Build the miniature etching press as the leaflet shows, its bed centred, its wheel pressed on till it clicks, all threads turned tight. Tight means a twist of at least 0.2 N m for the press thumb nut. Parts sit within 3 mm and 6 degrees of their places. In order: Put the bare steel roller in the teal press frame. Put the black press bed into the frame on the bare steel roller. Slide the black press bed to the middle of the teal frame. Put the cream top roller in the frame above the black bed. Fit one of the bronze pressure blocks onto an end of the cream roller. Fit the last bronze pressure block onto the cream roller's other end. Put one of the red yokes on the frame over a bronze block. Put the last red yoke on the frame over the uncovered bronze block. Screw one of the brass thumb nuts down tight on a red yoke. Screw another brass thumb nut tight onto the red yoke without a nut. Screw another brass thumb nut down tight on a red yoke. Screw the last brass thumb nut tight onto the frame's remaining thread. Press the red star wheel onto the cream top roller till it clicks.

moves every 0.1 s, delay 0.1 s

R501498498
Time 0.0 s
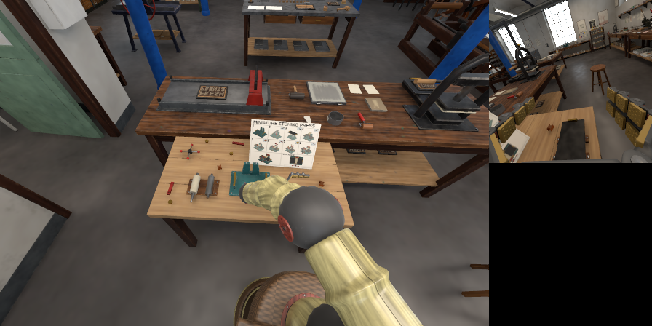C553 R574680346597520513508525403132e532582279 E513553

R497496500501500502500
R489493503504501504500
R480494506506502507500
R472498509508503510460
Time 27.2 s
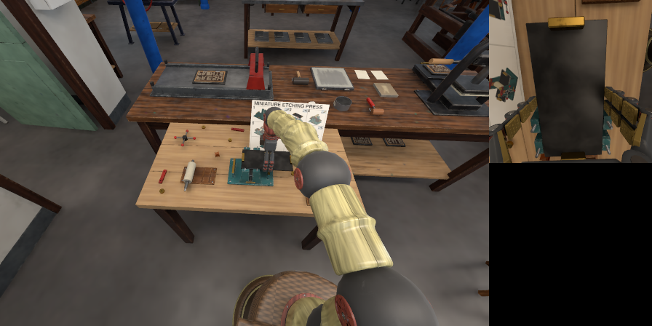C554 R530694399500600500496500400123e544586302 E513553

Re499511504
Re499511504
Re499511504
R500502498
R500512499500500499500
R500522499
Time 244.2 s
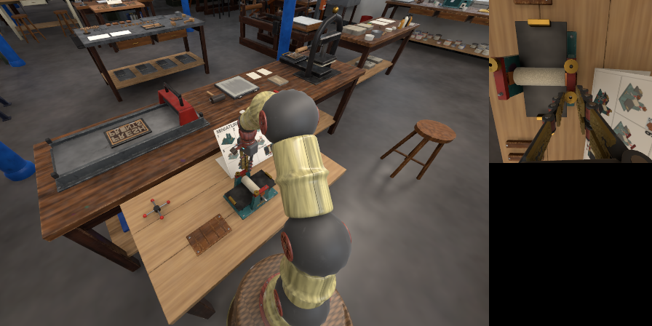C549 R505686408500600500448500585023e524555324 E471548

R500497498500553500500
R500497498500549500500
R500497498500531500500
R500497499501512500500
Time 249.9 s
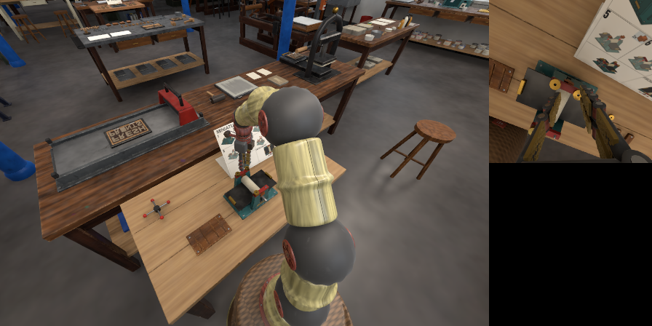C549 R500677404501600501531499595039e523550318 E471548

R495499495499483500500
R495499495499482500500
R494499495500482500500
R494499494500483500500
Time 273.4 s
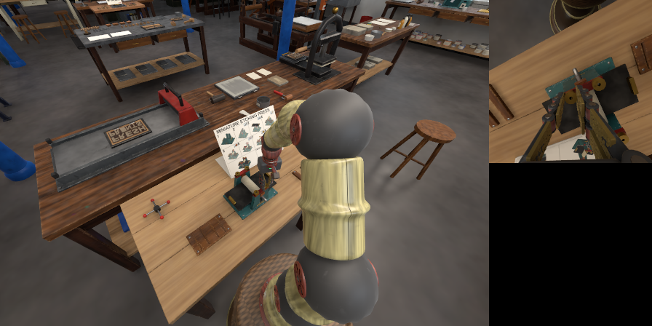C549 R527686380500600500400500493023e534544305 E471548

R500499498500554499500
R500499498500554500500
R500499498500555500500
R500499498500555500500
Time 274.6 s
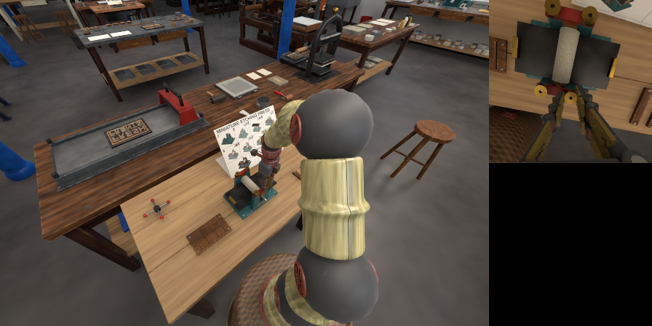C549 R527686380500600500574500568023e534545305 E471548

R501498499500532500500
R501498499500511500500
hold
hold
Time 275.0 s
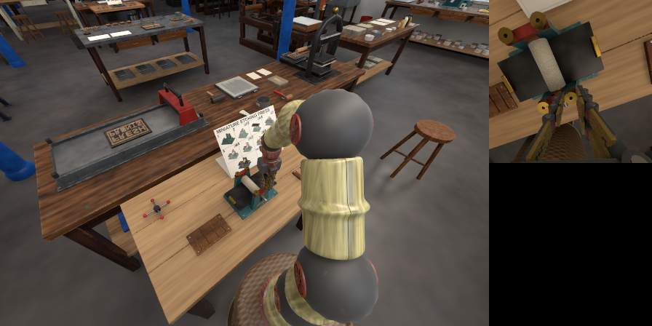C549 R527686380500600500594500534023e534545305 E471548

hold
hold
hold
hold
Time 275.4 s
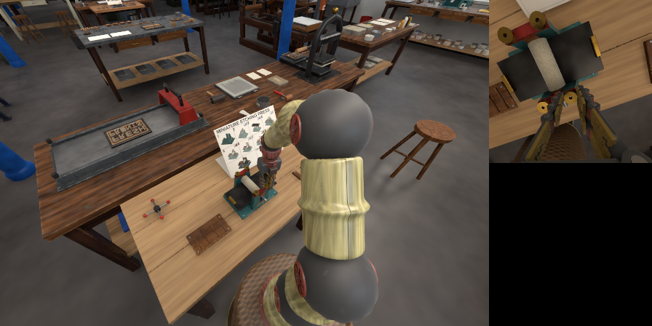C549 R527686380500600500594500535033e534545305 E471548

R500499499
R500499499500497500500
R500499499500478500500
R500498499500457500500
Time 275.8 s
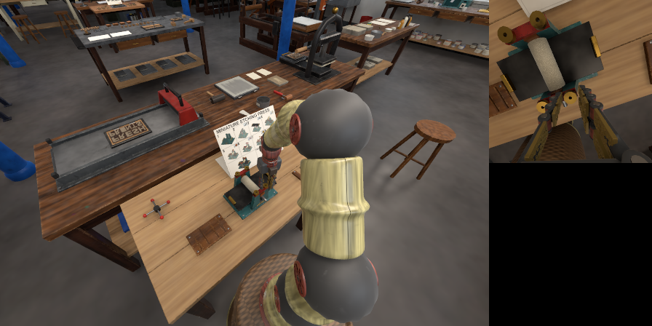C549 R527686380500600500591500540033e534545305 E471548

R500498498500447500500
R500498498500445500500
R501499498500445501500
R501499499500446501500
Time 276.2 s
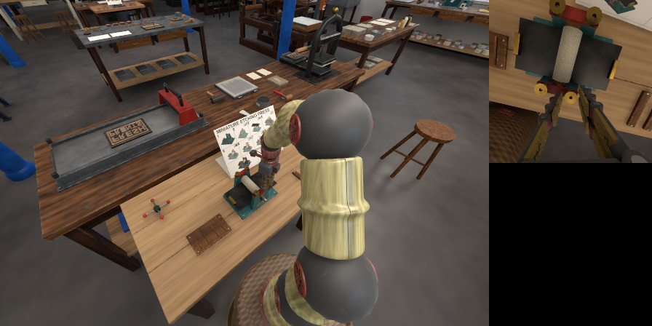C549 R527686380501600500536500593033e534545305 E471548

R501499499500446500500
R500498499500445500500
R500498499500445500500
R500498499500446500500
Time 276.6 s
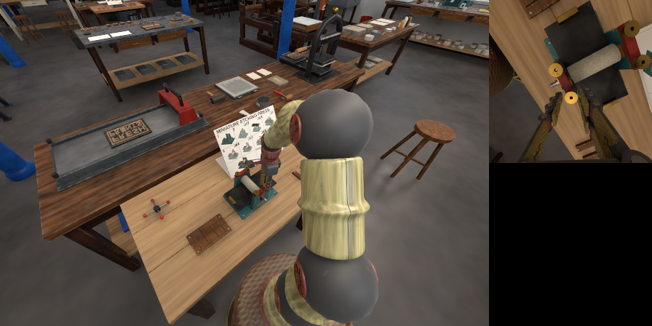C549 R527686380500600500456500590033e534544305 E471548

R500499499500446500500
R501499499500445501500
R501498499500445501500
R500498499500446500500
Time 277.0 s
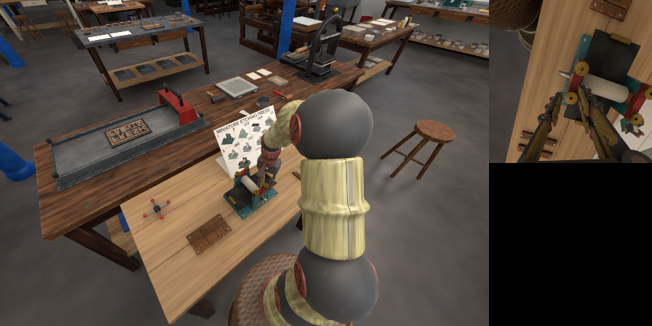C549 R527686380500600500404500529033e534544305 E471548

R500498499500446500500
R500499499500446500500
R500499500500445500500
R500499499500445500500
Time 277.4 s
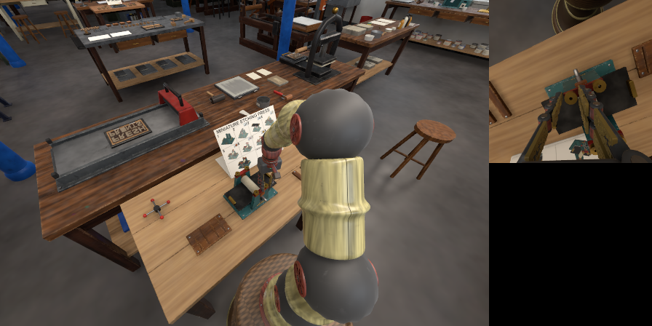C549 R527686380500600500414500450033e534545305 E471548

R500498499500446500500
R500498499500446500500
R500498499500445500500
R500499499500445500500
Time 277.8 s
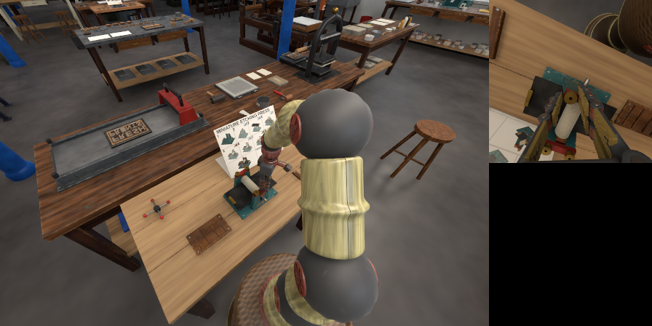C549 R527686381500600500478500402033e534545305 E471548

R500499499500446500500
R500499499500446500500
R500498499500445500500
R500498498500445501500
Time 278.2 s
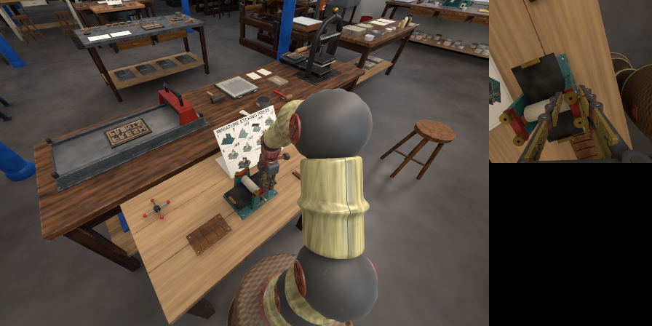C549 R527686381501600500557500418033e534545305 E471548

R500498498500446501500
R500499499500450500500
R500499499500468500500
hold
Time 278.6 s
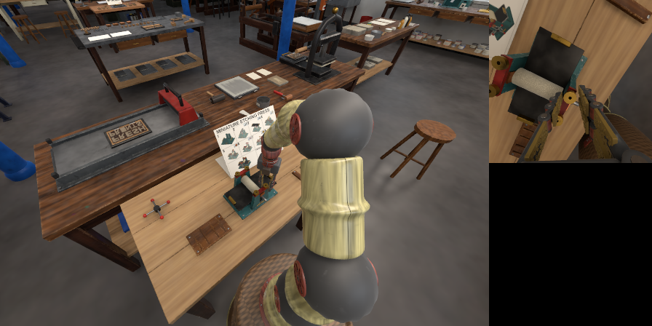C549 R527686381500600500598500479033e534545305 E471548

hold
R500498499500500500467
hold
hold
hold
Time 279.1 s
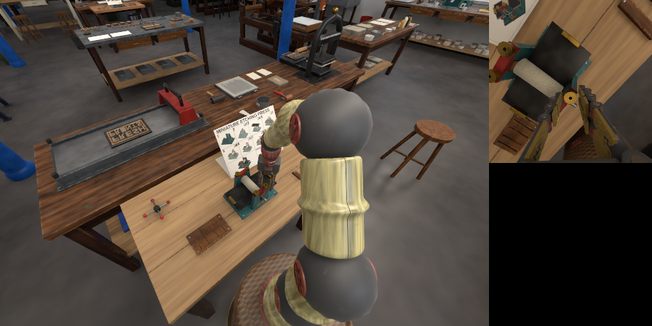C549 R527686381500600500599500483033e534545305 E471548

hold
hold
hold
hold
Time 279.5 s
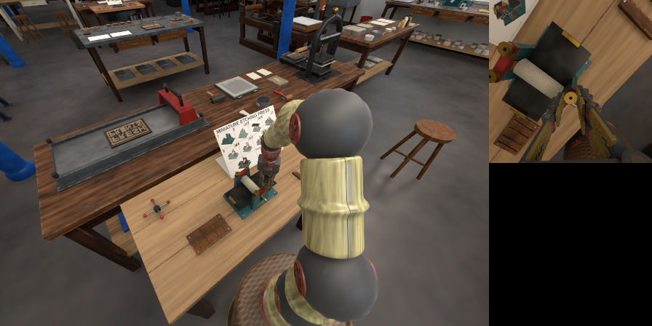C549 R527686380500600500599500483023e534545305 E471548

hold
hold
hold
hold
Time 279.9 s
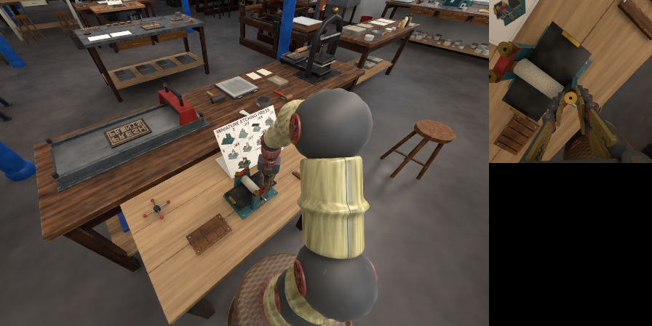C549 R527686380500600500599500483023e534545305 E471548

R501498499500523500500
R501498499500546500500
R501498499500554499500
R501498499500554499500
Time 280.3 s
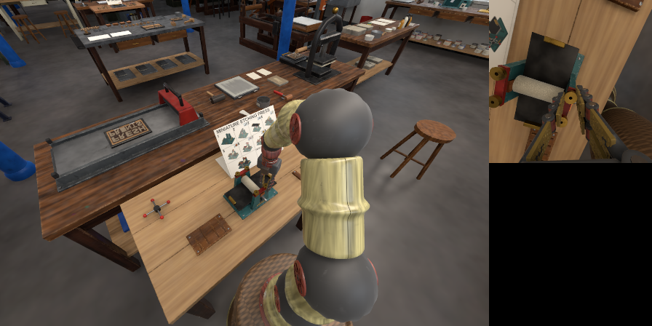C549 R527686380500600500576500435023e534544305 E471548

R501498499500554499500
R501498499500555499500
R501498498500555500500
R502498498500554500500
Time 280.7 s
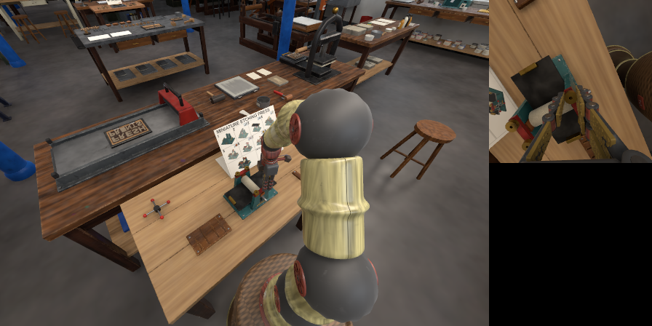C549 R527686380500600500504500400023e534544305 E471548

R501498498500554499500
R501498498500555499500
R501498498500555500500
R501498498500554500500
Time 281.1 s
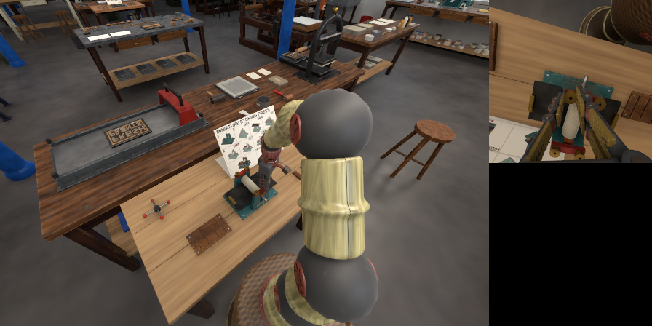C549 R527686380500600500429500429023e534544305 E471548

R501498498500554500500
R501498498500555500500
R501498498500555499500
R501498498500555499500
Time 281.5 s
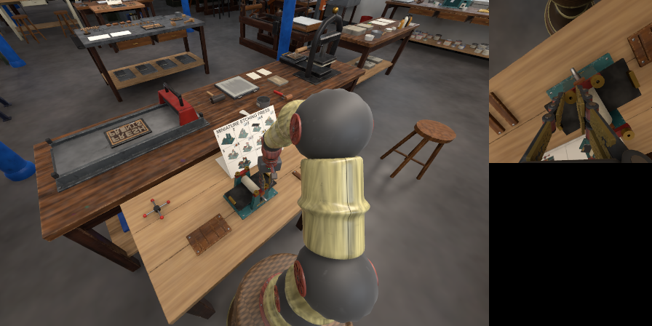C549 R527686380500600500400500504023e534544305 E471548

R501498498500554499500
R501498498500554499500
R501498498500555499500
R500498498500555499500
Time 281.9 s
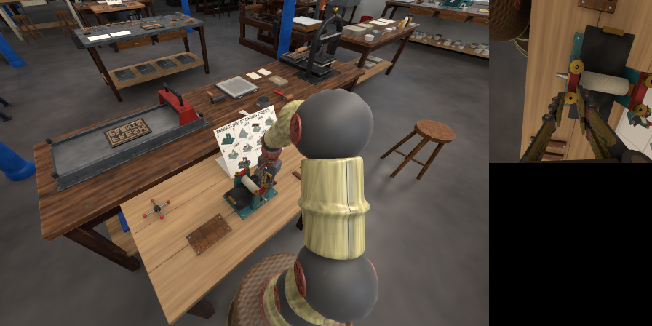C549 R527686380500600500435500576023e534544305 E471548

R500498498500554500500
R500498498500554500500
R500498498500555500500
R500498499500555499500
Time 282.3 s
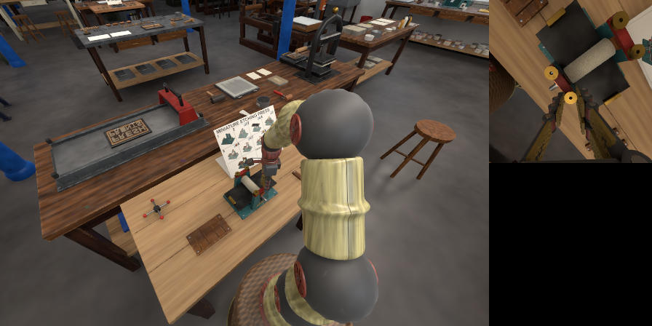C549 R527686380500600500511500599023e534544305 E471548

R500498499500554499500
R501498499500554500500
R501498499500555500500
R501498499500551499510
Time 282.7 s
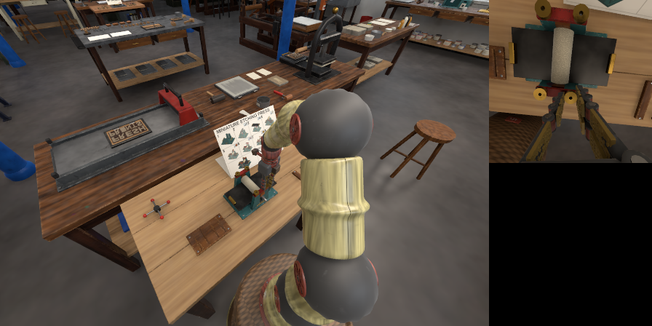C549 R527686380500600500580500560023e534545305 E471548

R501498499500532499500
hold
hold
R501498499500500500500
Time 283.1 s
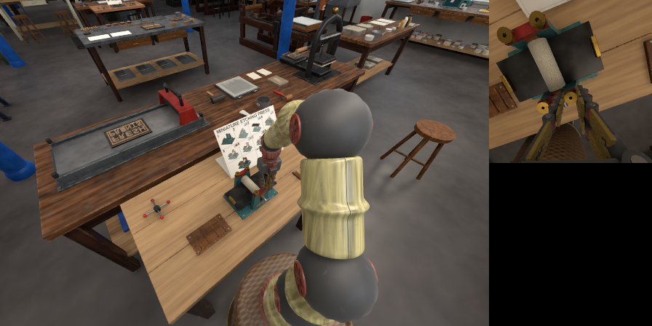C549 R527686380500600500594500535026e534545305 E471548

hold
R500499499500496500500
R500499499500477500500
R500499499500456500500
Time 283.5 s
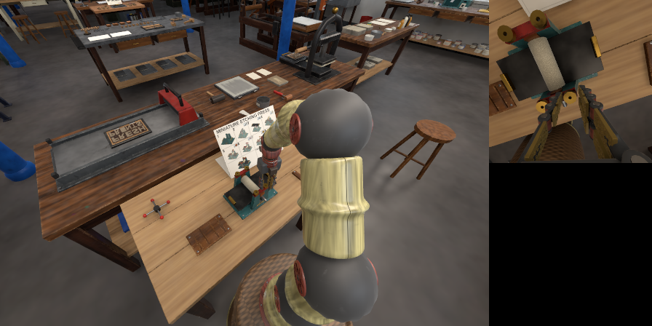C549 R527686380500600500588500548033e534545305 E471548

R500499498500447500500
R500498498500446500500
R500498499500446501500
R500498499500445501500
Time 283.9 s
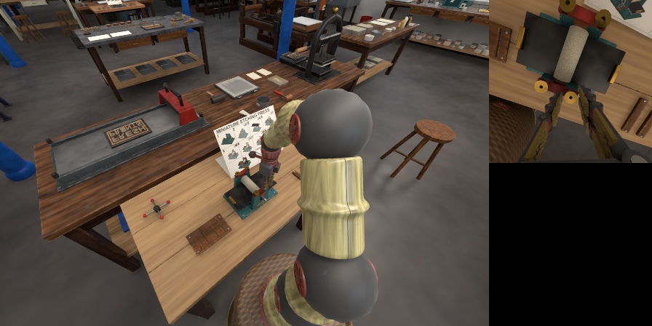C549 R527686380500600500526500596033e534545305 E471548

R501499499500445500500
R501499499500446500500
R500498499500446500500
R500498499500445500500
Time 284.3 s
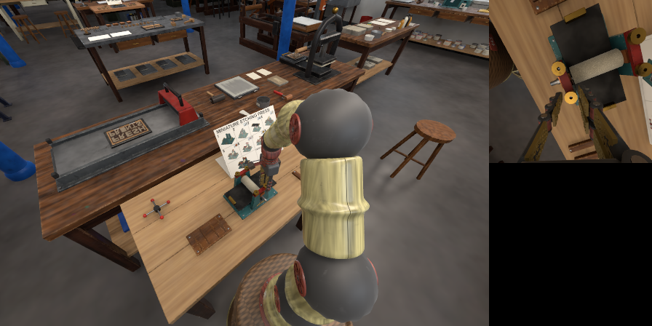C549 R527686380500600500447500585033e534545305 E471548

R500498499500445500500
R501499499500446500500
R501499499500446501500
R500499499499446500500
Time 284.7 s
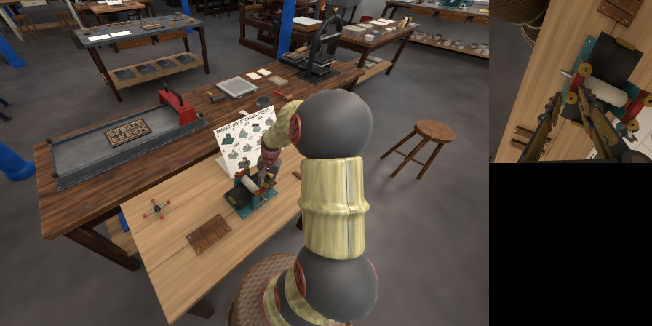C549 R527686380500600500402500519033e534545305 E471548

R500498499500445500500
R500498499500445500500
R500498499500446500500
R500498499500446500500
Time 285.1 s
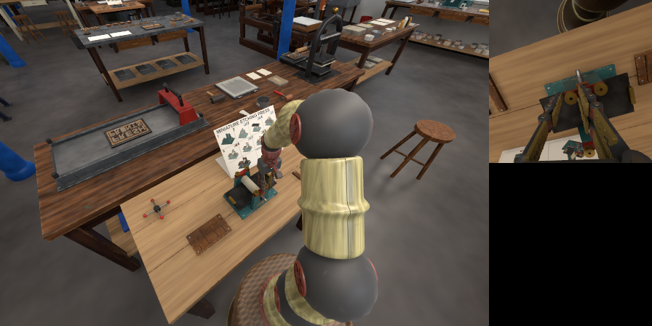C549 R527686380500600500419500441033e534544305 E471548

R500499499500445500500
R500499499500445500500
R500499499500446500500
R500498499500446500500
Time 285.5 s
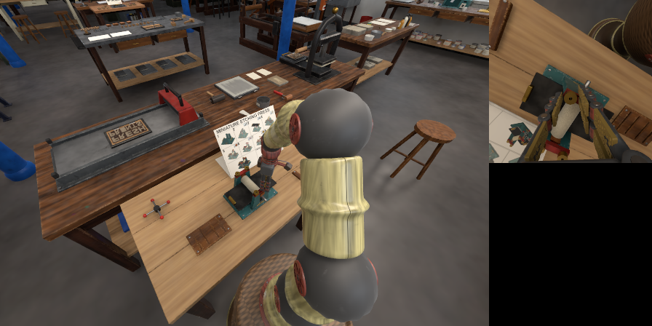C549 R527686381501600500488500401033e534545305 E471548

R500498499500445500500
R500498499500445500500
R500499499500446500500
R500499499499446500500
